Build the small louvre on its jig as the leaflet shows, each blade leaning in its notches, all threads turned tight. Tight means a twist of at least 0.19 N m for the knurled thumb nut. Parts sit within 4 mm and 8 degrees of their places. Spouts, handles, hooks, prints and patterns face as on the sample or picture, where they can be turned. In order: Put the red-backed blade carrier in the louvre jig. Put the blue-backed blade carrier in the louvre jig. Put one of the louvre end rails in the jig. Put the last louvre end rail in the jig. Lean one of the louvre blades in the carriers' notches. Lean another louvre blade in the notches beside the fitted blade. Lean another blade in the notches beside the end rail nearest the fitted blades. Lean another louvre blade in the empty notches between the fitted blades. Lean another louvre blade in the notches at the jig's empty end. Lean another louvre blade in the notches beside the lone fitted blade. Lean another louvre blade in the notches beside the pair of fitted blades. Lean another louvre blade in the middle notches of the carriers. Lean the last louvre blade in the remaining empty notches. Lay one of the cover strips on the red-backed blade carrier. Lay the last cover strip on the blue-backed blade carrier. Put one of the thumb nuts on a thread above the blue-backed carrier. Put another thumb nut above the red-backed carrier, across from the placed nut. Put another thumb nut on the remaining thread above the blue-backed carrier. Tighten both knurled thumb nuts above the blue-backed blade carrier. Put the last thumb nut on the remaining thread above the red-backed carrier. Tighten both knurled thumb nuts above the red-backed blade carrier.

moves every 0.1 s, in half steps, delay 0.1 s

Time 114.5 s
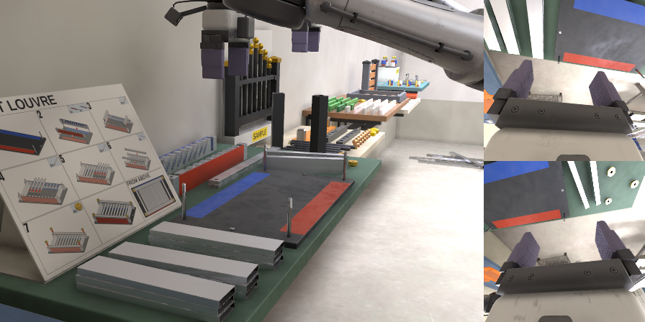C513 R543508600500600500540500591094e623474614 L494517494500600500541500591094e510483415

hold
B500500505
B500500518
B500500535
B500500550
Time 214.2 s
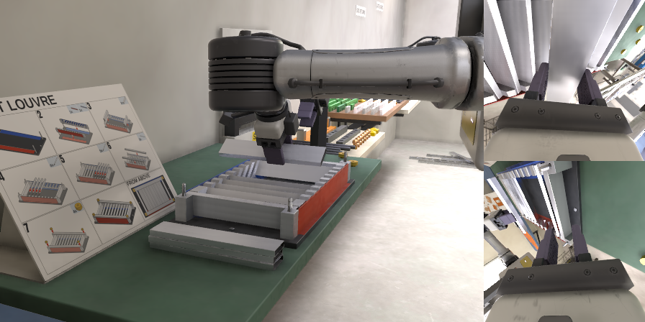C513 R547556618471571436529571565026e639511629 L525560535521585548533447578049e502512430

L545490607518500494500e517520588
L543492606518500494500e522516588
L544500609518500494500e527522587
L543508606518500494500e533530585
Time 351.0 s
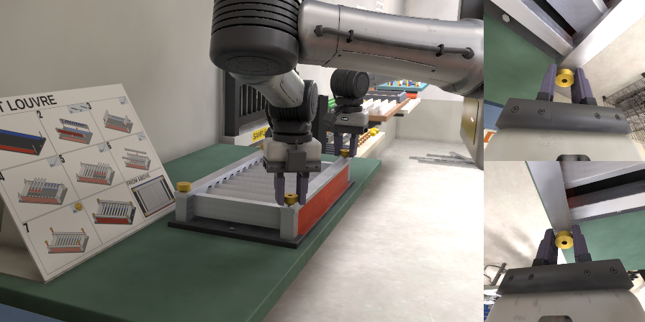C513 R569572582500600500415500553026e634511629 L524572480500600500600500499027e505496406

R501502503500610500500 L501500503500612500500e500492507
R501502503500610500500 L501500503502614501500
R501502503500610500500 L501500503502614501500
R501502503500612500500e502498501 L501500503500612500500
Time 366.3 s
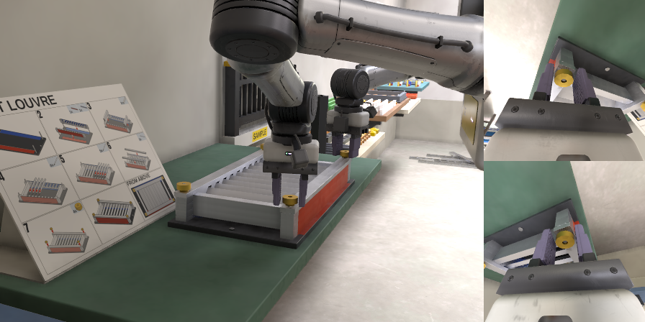C513 R569572582499600500580500440034e635512629 L524572481500600500401500515034e505492408

hold
hold
R500500500500454500500 L500500500500454500500
R500500500500408500500 L500500500500408500500e500500500
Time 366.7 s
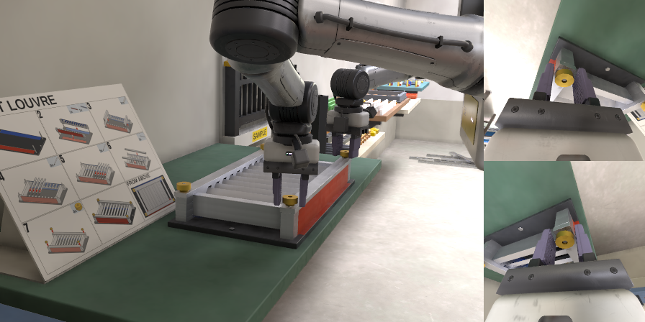C513 R569572582499600500580500440034e635512629 L524572481500600500401500515034e505492408

R500500500500388500500 L500500500500388500500
R500500500500386500500 L500500500500386500500
R500500500500386500500 L500500500500386500500e500504500
R500500500500386500500 L500500500500386500500
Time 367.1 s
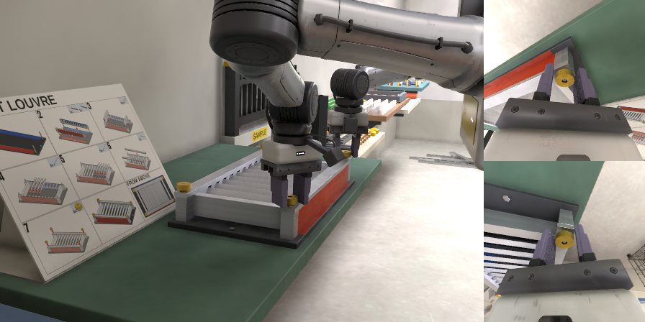C513 R569572582500600499600500510034e635513629 L524572480500600500417500445034e505493408

R500500500501386498500e496494502 L500500500500386500500
R500500500501386498500 L500500500500386500500
R500500500500388500500 L500500500500388500500e500502500
R500500500500388500500 L500500500500388500500
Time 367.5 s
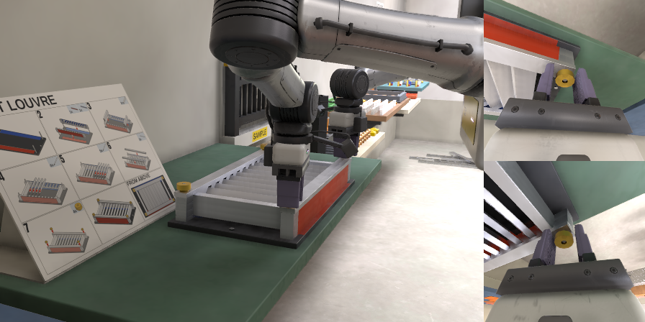C513 R569572582501600500560500580034e634512629 L524572481500600500485500401034e505494408

R500500500500386500500 L500500500500386500500
R500500500500386500500e497494501 L500500500500386500500e499504495
R500500500500388500500 L500500500500386500500
R500498500500388500500 L500500500500388500500e499502497
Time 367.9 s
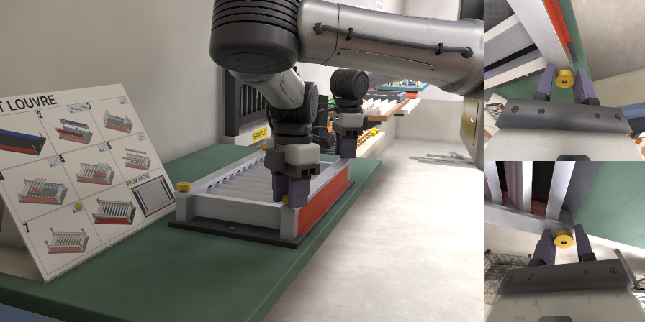C513 R569573582501600500481500598034e634512629 L524572480500600500562500422034e505495407

R500500500500386500500 L500500500500388500500
R500500500500386500500 L500500500500386500500
R500500500500386500500 L500500500501386498500e500504496
R500500500500386500500 L500500500500386500500
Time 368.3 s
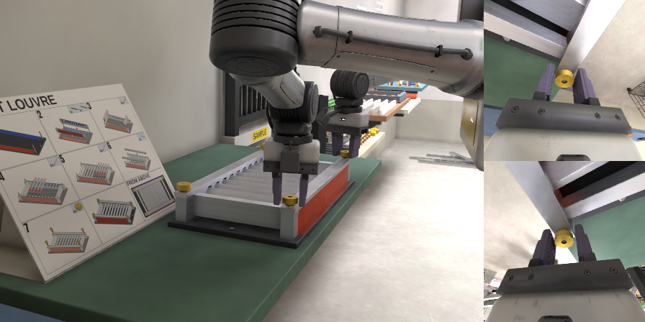C513 R569572582500600500415500553034e634512629 L524572481500600500600500493034e505497407

R500500500500388500500e499492502 L500500500500388500500
R500500500500388500500 L500500500500388500500
R499500502500386500500 L500500500500386500500
R500502500500386500500 L500500500500386500500e499504497
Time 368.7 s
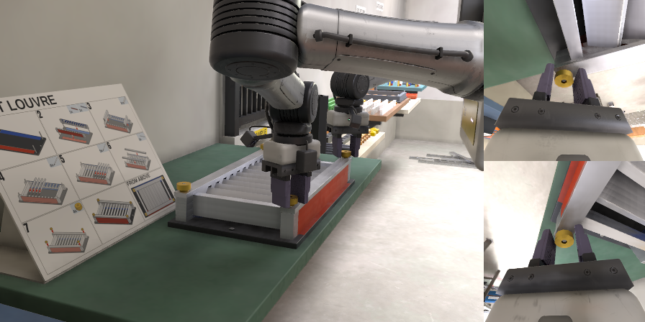C513 R569572582500600500404500473034e634511629 L524572480500600500573500569034e504498406

R500500500500386500500 L500500500500386500500
R500500500500394500500 L500500500500394500500
R500500500500434500500 L500502500500434500500
R500500500500474500500 L500500500500474500500
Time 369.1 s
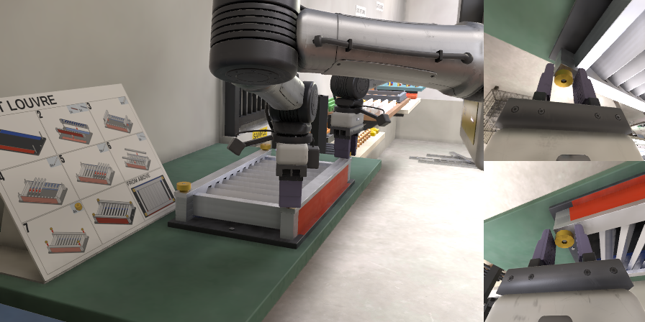C513 R569572582500600500453500412034e634511629 L524572480500600500500500600034e504500406

hold
R500500500500500500481 L500500500500500500482
hold
hold
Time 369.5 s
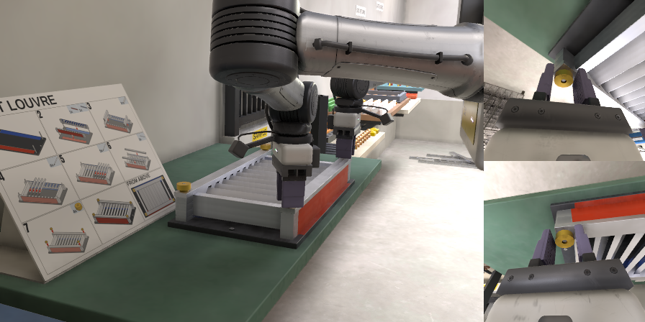C513 R569572582500600500464500407034e634511629 L524572480500600500488500599034e504500406

hold
hold
hold
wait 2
R502500501500546500500 L501500503502546501500e501490503
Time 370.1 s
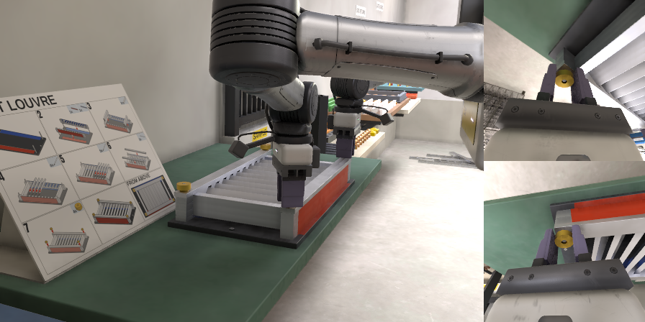C513 R569572582500600500464500407026e634511629 L524573480500600500489500599027e504500406

R502500501500594500500 L501500503502592501500
R502500501500612500500 L501500503500612500500
R502500501500612500500e496498502 L501500503500614500500e499492502
R502500501500614500500 L499500502501614498500
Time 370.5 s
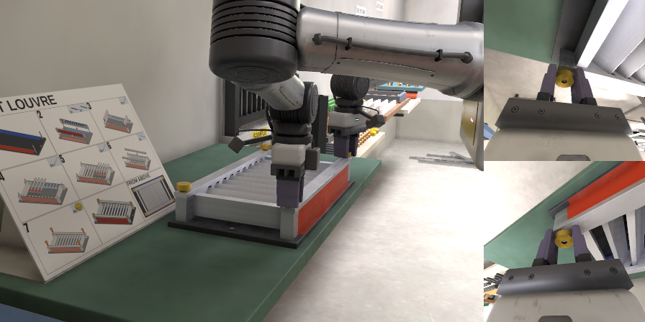C513 R569572582500600500421500438026e634512629 L524573480500600500540501592027e504499406

R500500500500614500500 L500500500500614500500
R500500500500614500500 L500500500500614500500e501492505
R500500500500614500500 L500500500500614500500
R500500500500614500500 L499500502500614500500
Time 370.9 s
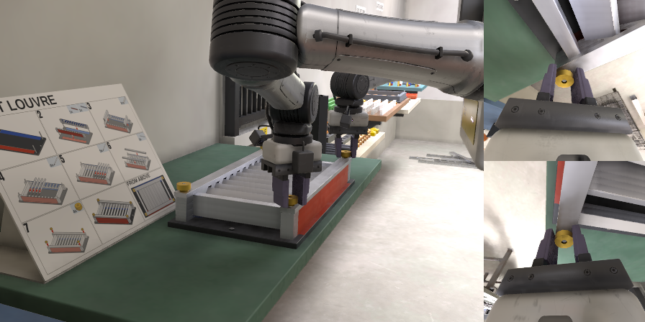C513 R569572582500600501401500516026e634512629 L524573480500600500595500532027e504497407

R500500500500612500500e497496501 L500500500500612500500e501494505
R500500500500612500500 L500500500500612500500
R499500502500614500500 L500500500500614500500
R499500502500614500500 L499500502500614500500e501494503
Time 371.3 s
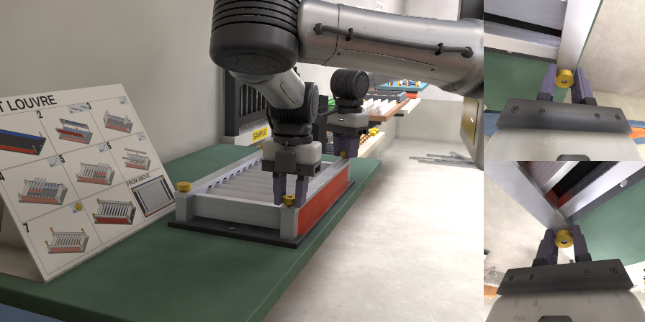C513 R569573582500600500445500583026e634511629 L524573480500600500588500452027e505496407

R499500502500614500500 L499500502500614500500
R499500502500614500500 L499500502500614500500
R499500502500614500500e501496498 L499500502500612500500e501492503
R499500502500614500500 L499500502500612500500
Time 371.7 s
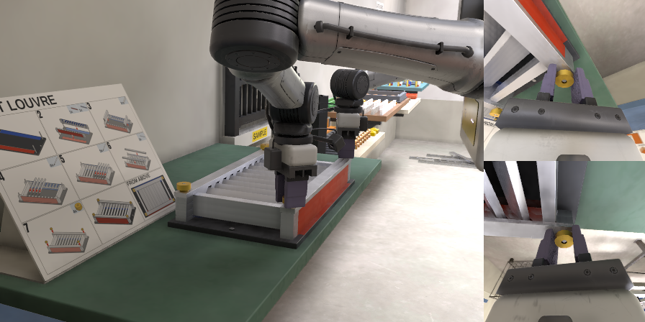C513 R569573582500600500525500597026e634512629 L524573480500600500523500403027e505495407

R499500502500612500500 L499500502500614500500
R499500502500614500500 L499500502500614500500e501494503
R499500502500614500500 L499500502499614502500
R499500502500614500500 L499500502499614502500
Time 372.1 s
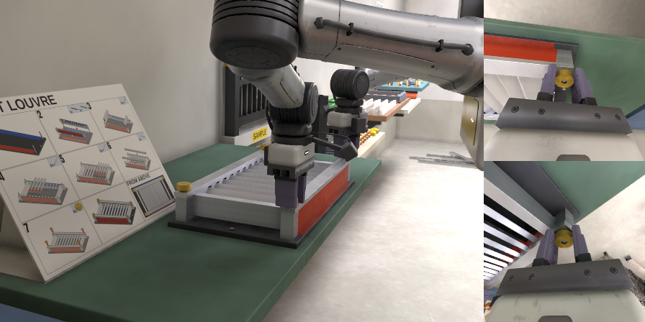C513 R569573582500600500588500547026e634512629 L524573480500600500444500417027e505494408

R501500503500612500500 L499500502500614500500e501494503
R501500503500614500500e502496501 L499500502499614502500
R501500503500606500510 L499500502499606502510
R501500503500568500507 L499500502500566500506
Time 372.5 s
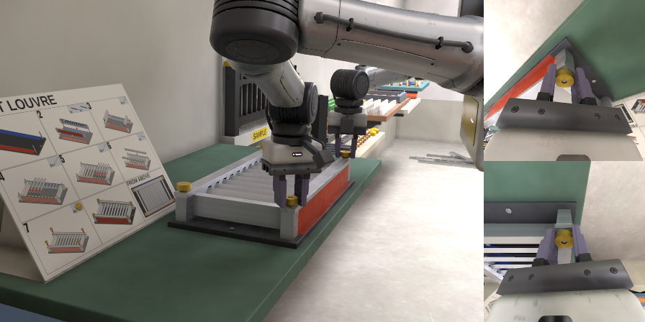C513 R569573582500600500594500467026e635512629 L524573480500600500401500485027e505492409

L499500502500524500500
hold
hold
hold
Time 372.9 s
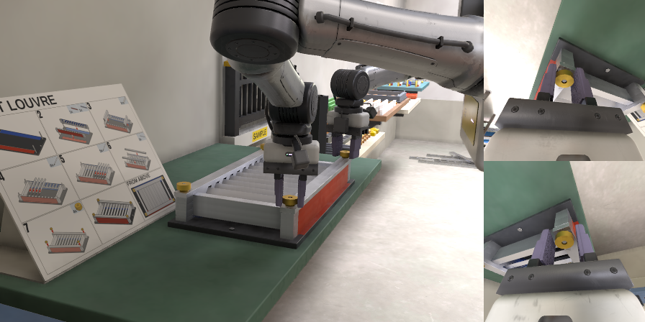C513 R569573582500600500580500440036e635512629 L524573480500600500401500515027e505492408

hold
L501500503500500500500
hold
L501500498
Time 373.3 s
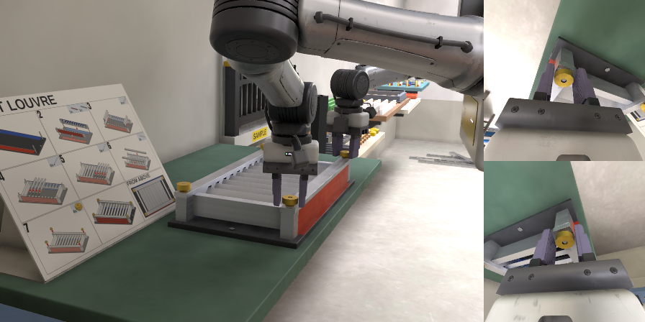C513 R569573582500600500580500441033e635512629 L524573481500600500401500515033e505492409

hold
hold
hold
R500500500500456500500 L500500500500454500500
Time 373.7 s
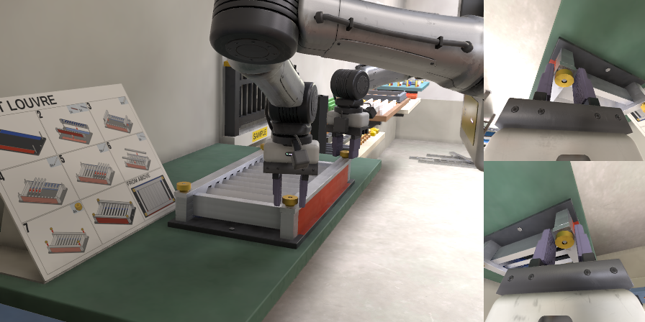C513 R569573582500600500581500441033e635512629 L524573480500600500401500515033e505492409

R500500500500412500500 L500500500500408500500e500500500
R500500500500392500500 L500500500500388500500
R500500500500390500500 L500500500499386502500
R500500500500390500500 L500500500500386500500
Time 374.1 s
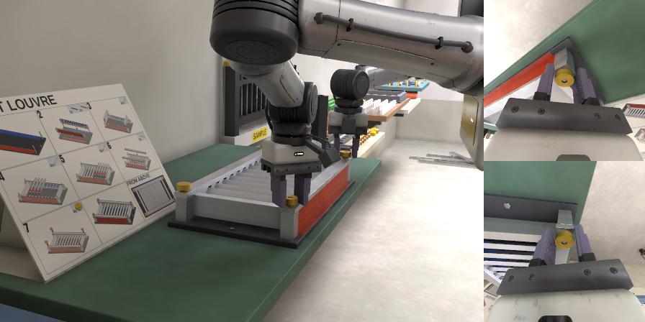C513 R569573582500600500600500498033e635512629 L524573480500600500412500453033e505493408

R500500500500390500500 L500500500500388500500e500502500
R500500500500390500500 L500500500500388500500
R500500500500390500500e499494502 L500500500500386500500
R500500500500390500500 L500500500500386500500
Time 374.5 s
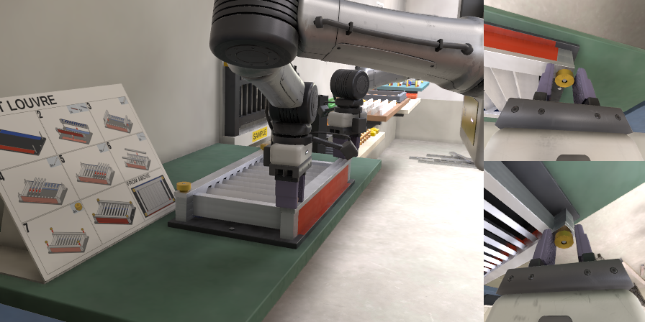C513 R569573582500600500571500570033e635513629 L524573480500600500474500403033e505494408

R500498500500390500500 L500500500500386500500e500502500
R500500500500390500500 L500500500500386500500
R500500500500390500500 L500500500500388500500
R500500500500390500500e497494501 L500500500500388500500e499506497
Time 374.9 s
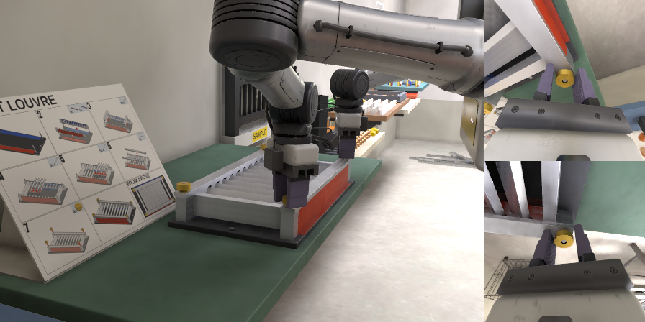C513 R569573582500600500499500600033e634512629 L524573480500600500554500416033e505495407

R500500500500390500500 L500500500500386500500
R499500502500390500500 L500500500500386500500e499502497
R500500500500390500500 L500500500500386500500
R500500500500390500500 L500500500500388500500
